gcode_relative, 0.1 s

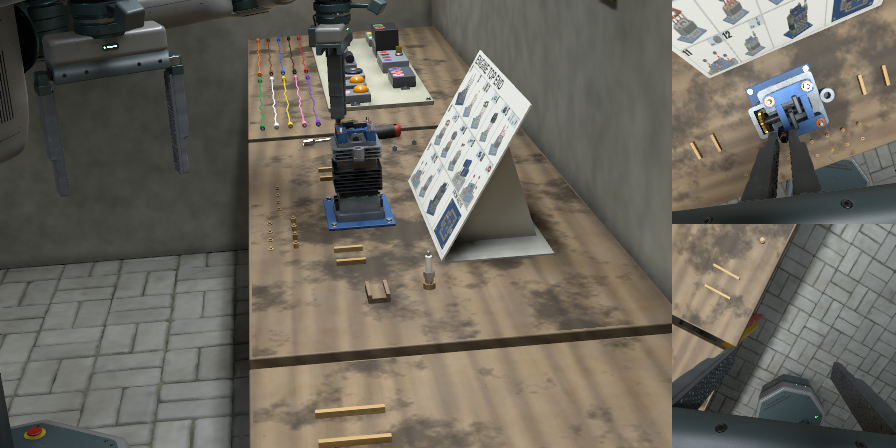R 732 -404 348, 0 1 -100, -64 -77 0, 128. L 622 390 201, 0 0 -100, 28 -96 0, 14. Base. Camera 1492 -1371 734, -42 83 -36, 90 43 -6

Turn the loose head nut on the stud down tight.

T2 G91 G1 X0.0 Y0.6 Z0.1 A-0.1 B-0.1 C11.5 S14.1
